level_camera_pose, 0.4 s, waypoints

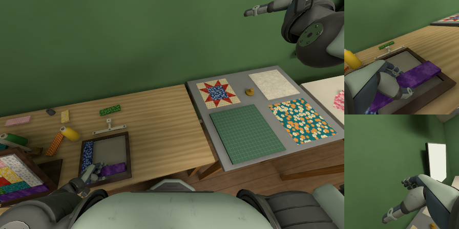R 217 122 388, -45 31 84, 80 -28 54, 81, tips 13 -10 103, 18 89 104, 3 90 105, -11 90 102. L -328 704 108, 54 84 12, 23 0 -97, 25, tips 13 -14 104, 13 -65 105, 6 -38 53, -9 -36 47. Base. Head 0 58. Camera 749, 0 85 53, 100 0 0
R554531347455531584580472554081t500500500i500500500m500500500r500500500 L418676277554584512523500403025t500500500i500500500m500500500r500500500 B500500500 E500500

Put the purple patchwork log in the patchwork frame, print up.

R554530347455531584580472554081 L418676277554584510523497403009t502480496i501521495m500501501 E500499
